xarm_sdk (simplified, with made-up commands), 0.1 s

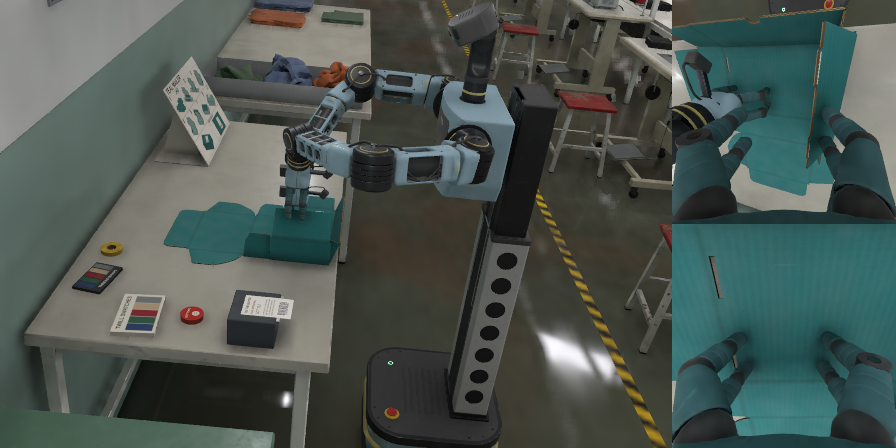R 495 -54 797, 1 0 -100, 0 100 0, 75, tips 19 -46 131, 19 46 131, -19 46 131, -19 -45 131. L 483 77 942, 0 -27 -96, 0 96 -27, 78, tips 19 48 134, 19 -46 131, -19 -45 131, -19 50 134. Base. Camera 362 1748 1807, 1 -88 -48, -99 -5 8
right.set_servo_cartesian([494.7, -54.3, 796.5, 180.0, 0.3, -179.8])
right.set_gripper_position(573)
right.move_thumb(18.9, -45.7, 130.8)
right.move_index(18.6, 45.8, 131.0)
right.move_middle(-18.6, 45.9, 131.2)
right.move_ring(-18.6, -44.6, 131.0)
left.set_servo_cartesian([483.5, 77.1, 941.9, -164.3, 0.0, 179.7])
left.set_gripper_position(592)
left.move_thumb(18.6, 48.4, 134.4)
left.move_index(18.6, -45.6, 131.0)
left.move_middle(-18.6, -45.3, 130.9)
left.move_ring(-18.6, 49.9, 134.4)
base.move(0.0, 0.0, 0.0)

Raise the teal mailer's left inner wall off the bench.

right.set_servo_cartesian([494.6, -54.8, 783.4, 180.1, -0.1, -180.0])
right.set_gripper_position(460)
right.move_thumb(19.5, -43.5, 132.0)
right.move_index(18.6, 42.4, 131.3)
right.move_middle(-18.6, 50.8, 131.2)
right.move_ring(-18.6, -44.5, 132.0)
left.set_servo_cartesian([495.3, 92.7, 967.1, -178.1, -0.1, 179.7])
left.set_gripper_position(478)
left.move_thumb(18.6, 43.4, 131.4)
left.move_index(18.6, -33.6, 131.0)
left.move_middle(-18.6, -34.3, 130.9)
left.move_ring(-18.6, 39.9, 132.4)
